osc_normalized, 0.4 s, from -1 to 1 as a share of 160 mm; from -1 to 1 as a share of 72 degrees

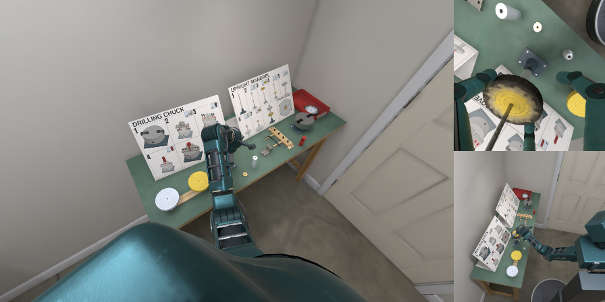R 433 415 169, 14 21 -97, -99 7 -13, 103, tips 0 -63 152, 47 27 153, -55 32 152. Base. Head 46 52. Camera 82 54 825, 42 44 -79, 72 -69 0

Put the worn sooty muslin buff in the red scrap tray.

[-0.001, 0.000, 0.443, 0.000, 0.000, 0.000, -0.22, 0.000, -0.010, 0.005, 0.001, 0.002, 0.000, -0.007, 0.007, 0.002, 0.000, 0.000, 0.000, 0.000, 0.000]
